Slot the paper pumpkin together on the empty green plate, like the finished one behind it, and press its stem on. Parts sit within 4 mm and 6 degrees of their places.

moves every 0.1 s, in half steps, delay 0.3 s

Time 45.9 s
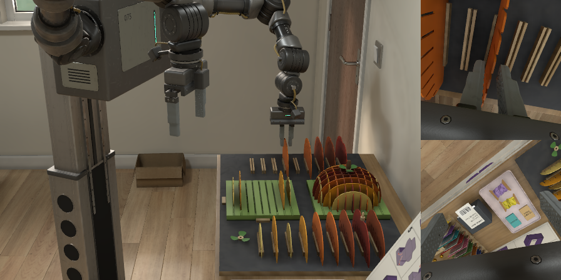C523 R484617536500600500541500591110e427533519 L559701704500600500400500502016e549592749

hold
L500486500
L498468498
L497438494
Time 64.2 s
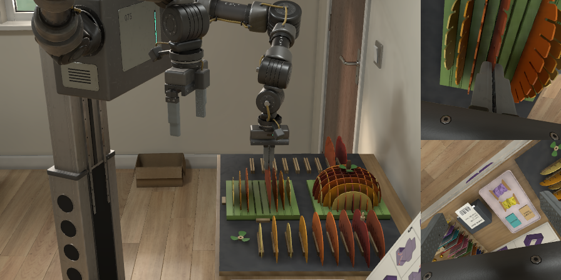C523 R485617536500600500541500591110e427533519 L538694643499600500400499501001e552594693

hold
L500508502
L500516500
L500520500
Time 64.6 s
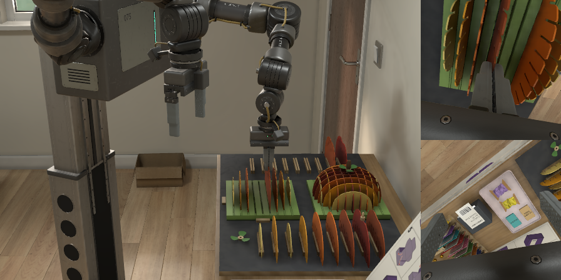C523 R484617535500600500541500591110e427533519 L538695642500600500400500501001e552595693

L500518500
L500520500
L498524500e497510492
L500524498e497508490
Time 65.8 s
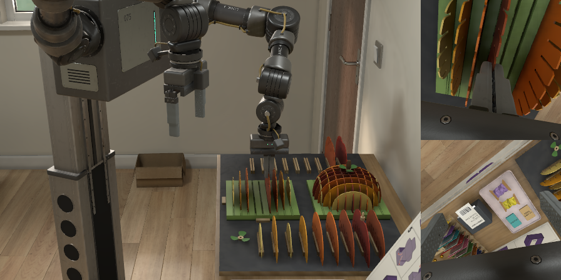C523 R484617536500600500542500591110e427533519 L538701642500600501400500501001e551598691

hold
hold
L498490500
L500474500
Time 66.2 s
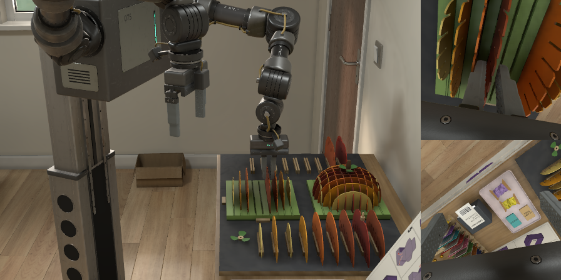C523 R485617535500600500541500591110e427533519 L538701642500600501400500501013e551598691

L507450505
L514426516
L532428534500500500513
L558454560
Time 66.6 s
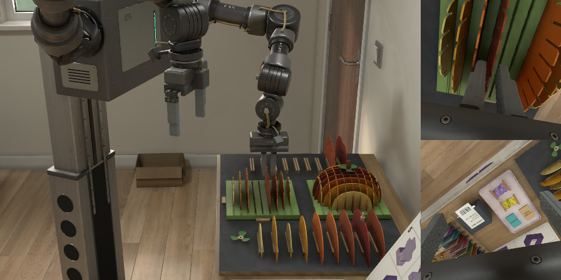C523 R485617536500600500541500591110e427533519 L538698643500600500400500501013e552597692

L574482578
L581496585e508486586
L581500585e504484580
L579502583e501488572
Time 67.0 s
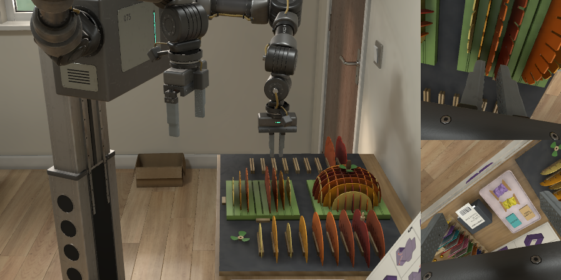C523 R484617535500600500541500591110e427533519 L547686651500600500400500501023e554588701

L576500581e498490567
L578500581e497494561
L580500583e495496555
L580500583e496496547
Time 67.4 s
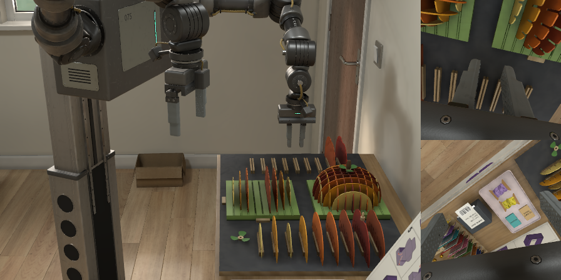C523 R485617536500600500541500591110e427533519 L563686668500600500400500501026e556585718

L580500583e494494537
L579500583500502500500
L574504578
L569518572
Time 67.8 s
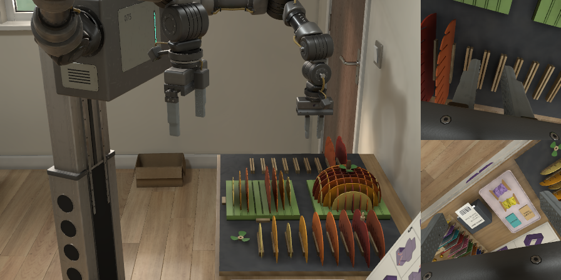C523 R485617536500600500541500591110e427533519 L580686685500600500400500501026e555583729

L555532556
L528538531e500540496
L509532507
hold
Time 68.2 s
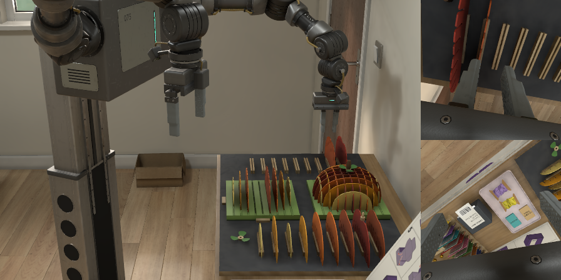C523 R484617536500600500541500591110e427533519 L595688701499600500400499502026e554585733

hold
L498498500
hold
L500504502500500500490
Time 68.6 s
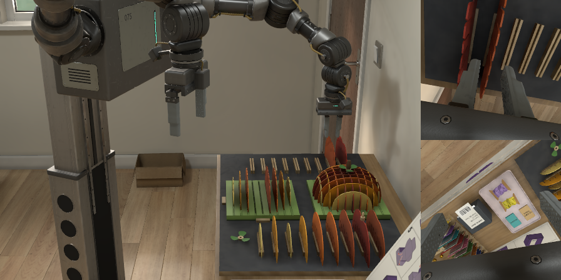C523 R485617536500600500541500591110e427533519 L597694703500600500400500502026e554591732

L500516500
L500530500
L500538500
L500536500
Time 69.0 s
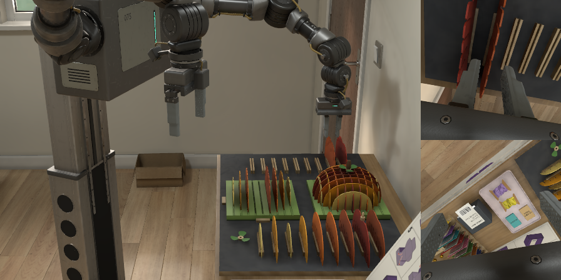C523 R485617536500600500541500591110e427533519 L597694703500600500400500502026e554591732

L498524500
hold
hold
L500498500500498500484
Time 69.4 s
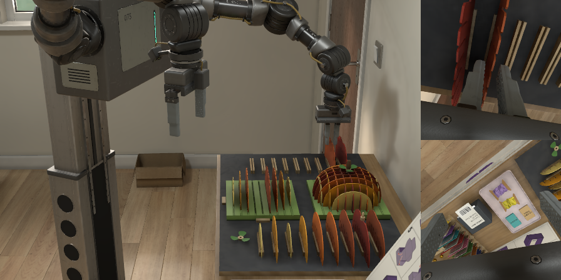C523 R485617536500600500541500591110e427533519 L597701703500600500400500502016e554596730

L500498500
hold
hold
hold
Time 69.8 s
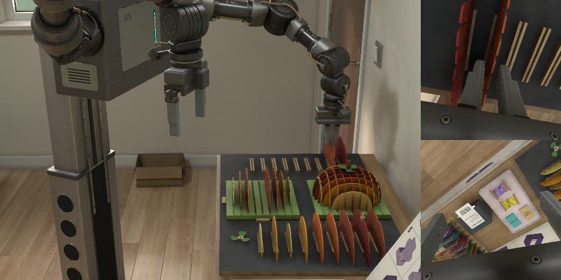C523 R484617536500600500541500591110e427533519 L597702703500600500400500501009e554597730

hold
L498484500
L498464500
L500432500
L498408498
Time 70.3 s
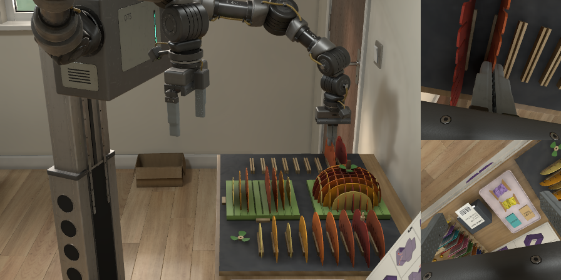C523 R485617536500600500541500591110e427533519 L597701703500600500400500502001e554597730

L493392493e497426525
L482396484e496428521
L457426463e496450519
L433464444e497472508
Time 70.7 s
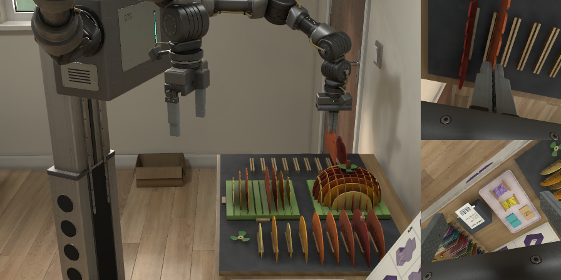C523 R485617536500600500541500591110e427533519 L597687703500600500400500501001e554589734

L419486429
L416496425
L414500424
L415502426
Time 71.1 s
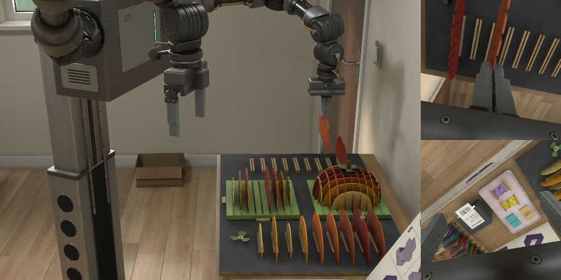C523 R484617536500600500542500591110e427533519 L587674694500600500400500501001e553578738

L414500424
L414500424
L415500426e509498441
L415500426
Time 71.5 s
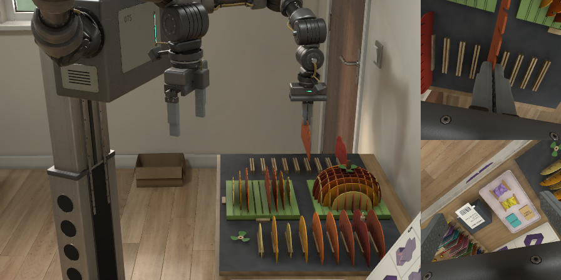C523 R485617536500600500542500591110e427533519 L569674679500600500400500501001e554578733

L414498424
L413502426
L416500425
L416504425e490496402
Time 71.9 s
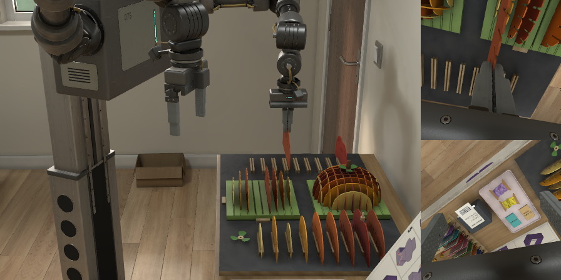C523 R485617536500600500541500591110e427532519 L552674664500600500400500501001e555578720

L423522433e486496403
Re500502500 L437548445e484520415
L460576467
L484590488
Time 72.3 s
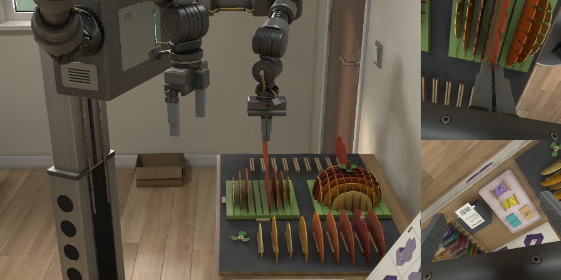C523 R485617536500600500541500591110e427533519 L535674649500600500400500501001e555580702

L500578502e494572497
L502554504
L500526502
hold
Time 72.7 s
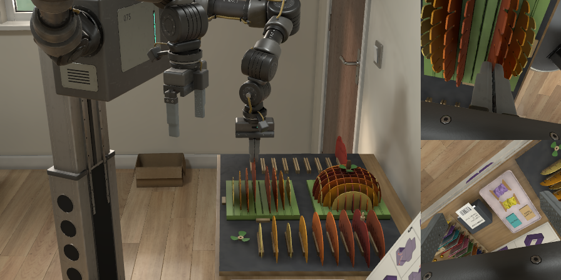C523 R484617535500600500542500591110e427533519 L527690642500600501400500501001e552589689

hold
hold
hold
hold
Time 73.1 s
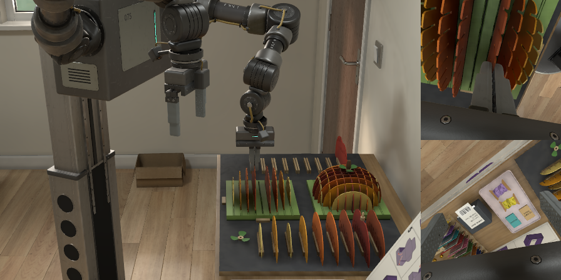C523 R484617536500600500541500591110e427533519 L527695643499600500400499501001e551595690

hold
hold
L500498500
hold
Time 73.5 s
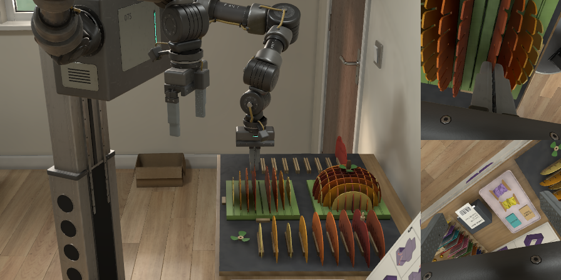C523 R485617536500600500541500591110e427533519 L528695643500600500400500501001e551595690

hold
hold
L500508502
L500516502
L500520500
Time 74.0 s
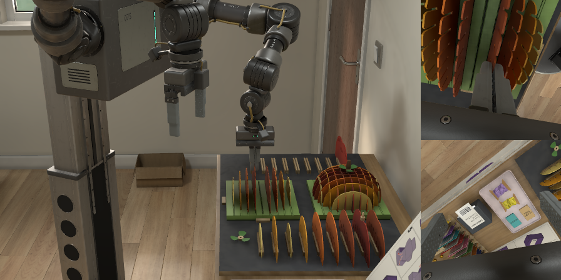C523 R485617535500600500541500591110e427533519 L528694643500600500400500501001e551595690

L500518500
L500520500
L500522500500500498500
L500516500
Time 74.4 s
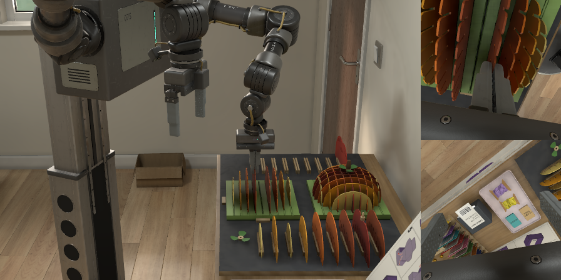C523 R484617536500600500541500591110e427533519 L528698643500600500400500501001e551597690

hold
hold
L500504502500500500512
hold
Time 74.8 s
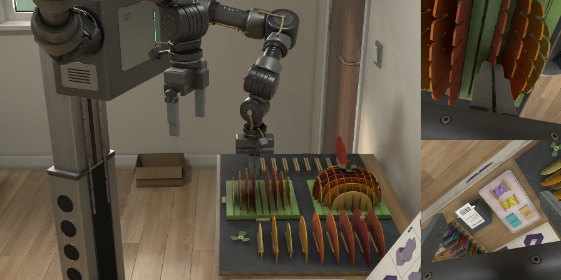C523 R484617536500600500541500591110e427533519 L528700643500600500400500501001e550600690

hold
hold
L500490500
L500474500
L509452505
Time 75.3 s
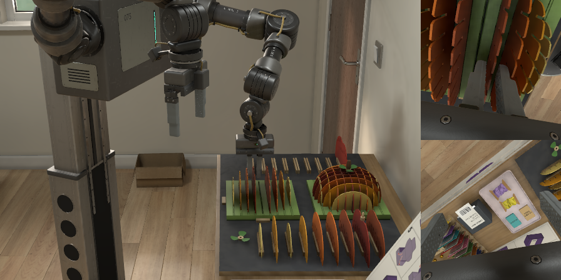C523 R485617535500600500541500591110e427533519 L528701643500600500400500502013e550600690

L524432517
L549434538500500500513
L571460558e519454574
L585488568
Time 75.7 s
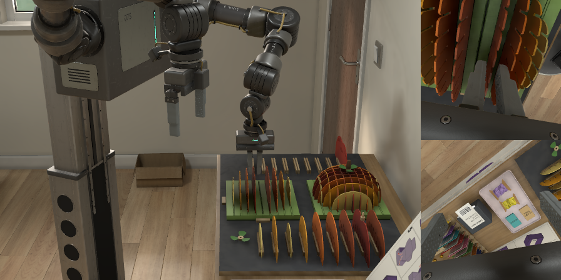C523 R484617535500600500541500591110e427533519 L528696643500600500400500502013e551597691

L593498571
L593500571
L591500570
L591498570e499488563
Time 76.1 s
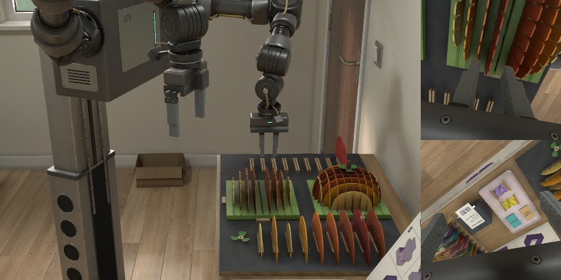C523 R484617536500600500542500591110e427533519 L541687653500600500400500502026e555588704

L591498572e498484553
L591500572
L591502572500500500500
L591500570
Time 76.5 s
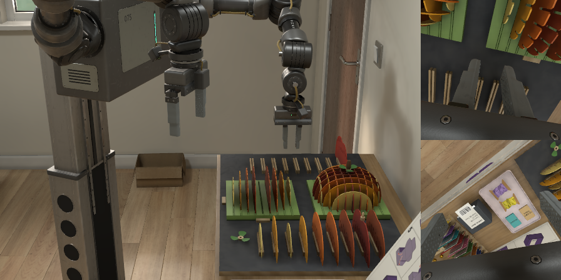C523 R485617536500600500541500591110e427533519 L560687668500600500400500502026e556586719

L591498570
L591498570
L591500570
L589506568
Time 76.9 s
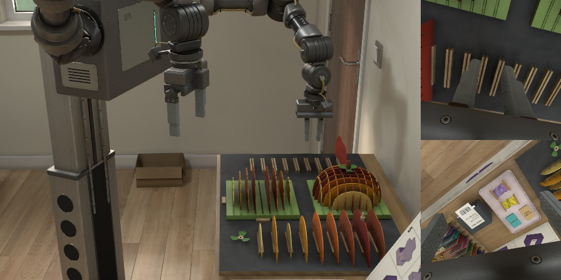C523 R485617536500600500541500591110e427533518 L579687682500600500400500502026e555585728

L582520565
L562532547
L535538526
L511530507
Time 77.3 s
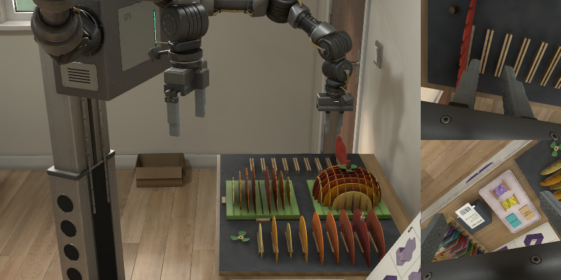C523 R484617536500600500541500591110e427533518 L598687696500600500400500502026e555587728

L500516500
hold
hold
hold
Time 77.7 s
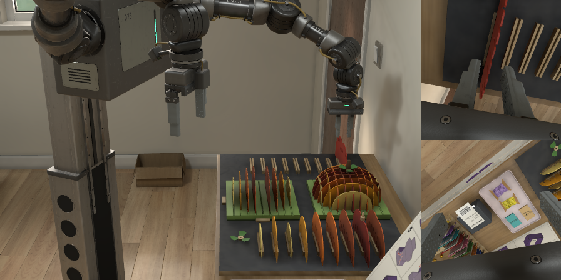C523 R485617536500600500541500591110e427533518 L606694703500600500400500502026e555594722

hold
hold
L500500500
hold
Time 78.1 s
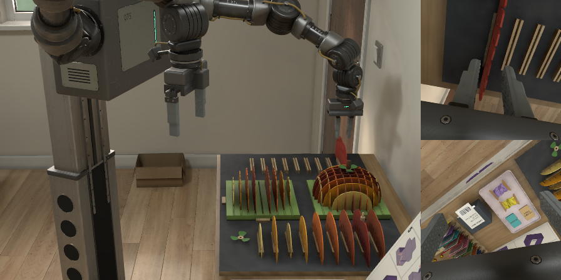C523 R484617536500600500541500591110e427533519 L606695703500600500400500502026e555594722

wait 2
L500516498500500500490
L498532498
L498540500
L500536500
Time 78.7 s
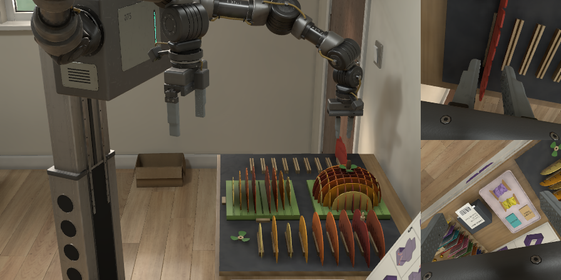C523 R484617536500600500541500591110e427533519 L606695703500600500400500502026e555594722

L500524500
hold
hold
L500498500500500500484
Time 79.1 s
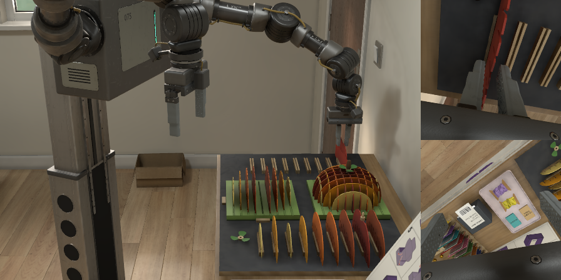C523 R485617536500600500541500591110e427533519 L606702703500600500400500502016e554600719

hold
hold
hold
hold
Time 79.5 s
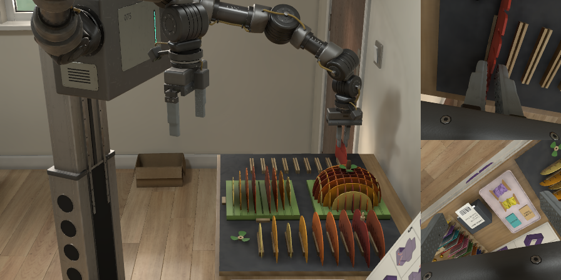C523 R484617536500600500541500591110e427533519 L606703703500600500400500502004e554601718

hold
L500484500
L500466500
L500434500
L498410500
L498392498
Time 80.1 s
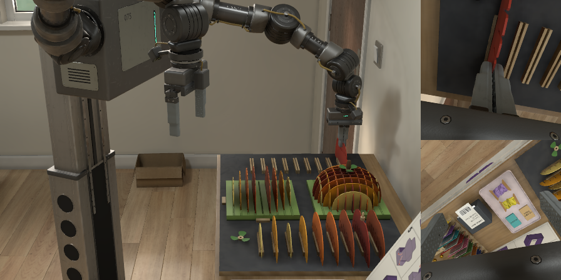C523 R485617536500600500541500591110e427533518 L606702703500600500400500502001e554600718

L491394495
L469412478
L444440454
L426470438
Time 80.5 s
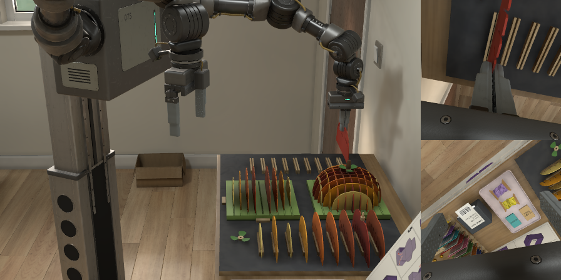C523 R485617536500600500541500591110e427533518 L606685702500600500400500502001e555588725

L417488431e497482510
L413500428
L415502428
L413500428
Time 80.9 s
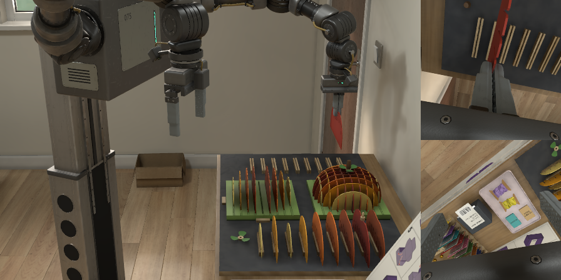C523 R484617536500600500541500591110e427533519 L597672695501600500400501502001e554578732

L411500428
L413500428e505498459
L415502430
L415500430
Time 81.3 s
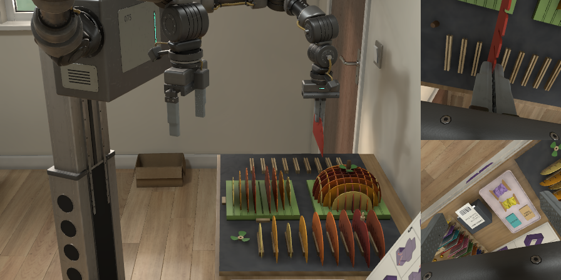C523 R485617536500600500542500591110e427533519 L579672680501600500400501502001e554577730

L413500428
L415500428
L415500432e499500428
L413500428e493482412
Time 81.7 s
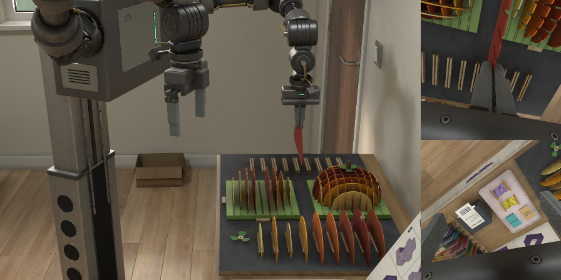C523 R485617536500600500541500591110e427533519 L561672666500600500400500502001e555578721

L415508432e489488409
L431538444e489524423
Re500502500 L451570462e489554443
L478592481e492574467
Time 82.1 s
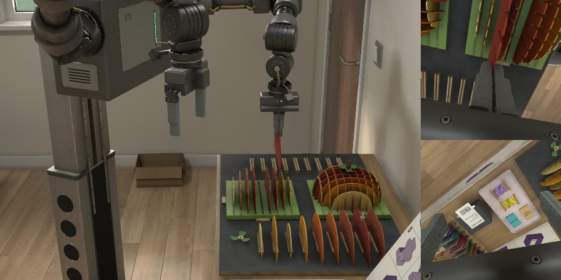C523 R485617536500600500541500591110e427533519 L544672651500600500400500502001e555577705

L495594495e492584487
L500580502e494572499
L500552502e496542502
L500522500
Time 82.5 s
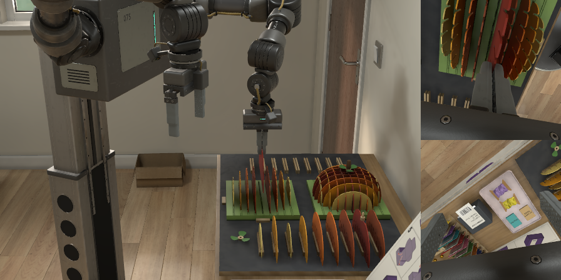C523 R484617535500600500541500591110e427533519 L533684642500600500400500502001e553586692

hold
hold
L500500502
hold
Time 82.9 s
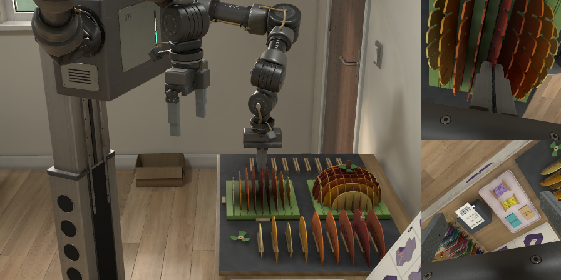C523 R485617536500600500541500591110e427533519 L533696643500600500400500502001e552596692

hold
L500506500
L500514500
L500518500
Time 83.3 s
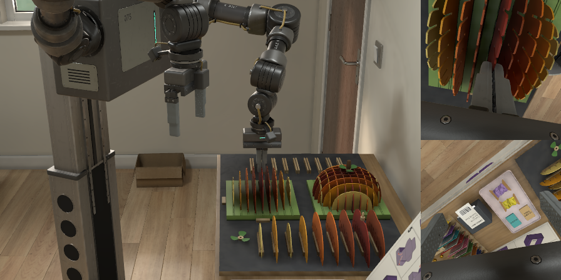C523 R485617536500600500541500591110e427533519 L533696643500600500400500502001e552596692

L500520500
L500522500
L500522500
L500514500
